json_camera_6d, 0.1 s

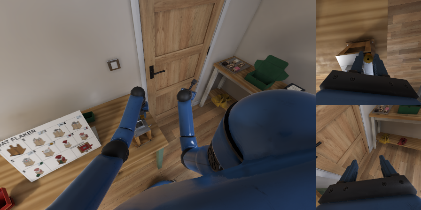R 232 -93 871, 39 -20 90, 88 37 -30, 64. L -109 76 831, 0 63 78, 98 -14 12, 31. Base. Camera 864, 0 -63 -78
{"right": {"position": [0.232, -0.093, 0.871], "rotation": [0.268, -0.908, -0.322, 0.880, 0.367, -0.301], "gripper": 0.064}, "left": {"position": [-0.109, 0.076, 0.831], "rotation": [-0.183, -0.765, 0.617, 0.983, -0.141, 0.116], "gripper": 0.031}, "base": [0.000, 0.000, 0.000]}

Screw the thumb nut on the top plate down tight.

{"right": {"position": [0.231, -0.093, 0.870], "rotation": [0.268, -0.908, -0.322, 0.880, 0.367, -0.301], "gripper": 0.064}, "left": {"position": [-0.109, 0.076, 0.831], "rotation": [-0.574, -0.637, 0.514, 0.819, -0.445, 0.363], "gripper": 0.031}, "base": [0.000, 0.000, 0.000]}
